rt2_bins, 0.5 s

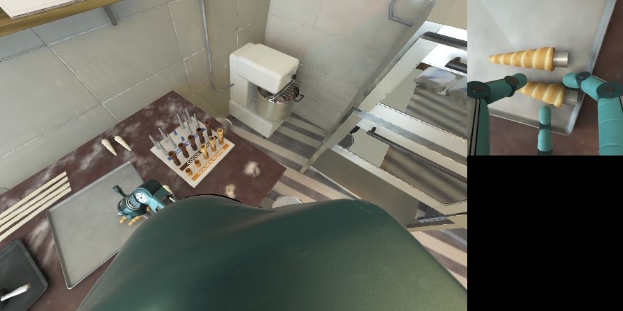R 406 260 820, 18 22 -96, -6 -97 -23, 56, tips 0 -36 152, 32 18 153, -32 18 153. Base. Camera 89 -32 1534, 44 -24 -86, -48 -88 0

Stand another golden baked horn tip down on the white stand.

0 128 129 119 128 128 128 182 128 133 128 122 125 127 134 124 127 128 128 128
